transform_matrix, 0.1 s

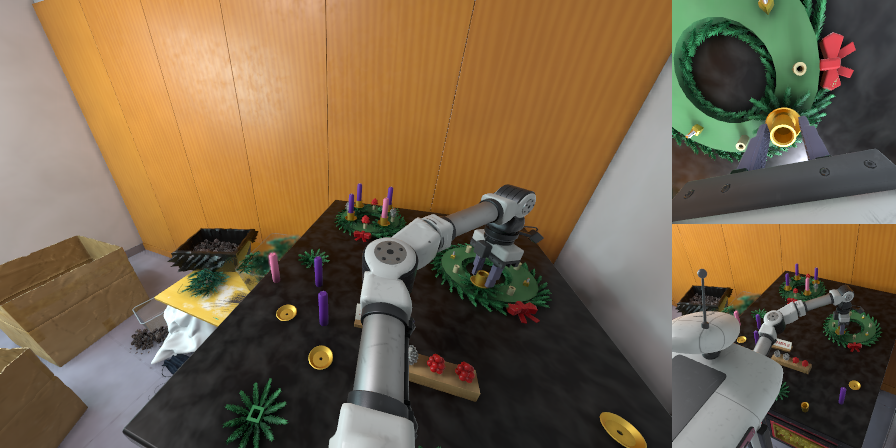R 854 -192 61, 0 0 -100, -88 -48 0, 41. Base. Head 19 28. Camera 256 30 487, 83 29 -47, 33 -94 0
matrix: 0.484 -0.875 0.001 0.854 -0.875 -0.484 0.001 -0.192 -0.001 -0.001 -1.000 0.061; gripper: 0.041
base: 0.000 0.000 0.000
head: 0.336 0.490

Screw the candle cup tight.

matrix: 0.481 -0.877 -0.001 0.854 -0.877 -0.481 0.001 -0.191 -0.001 0.001 -1.000 0.062; gripper: 0.001
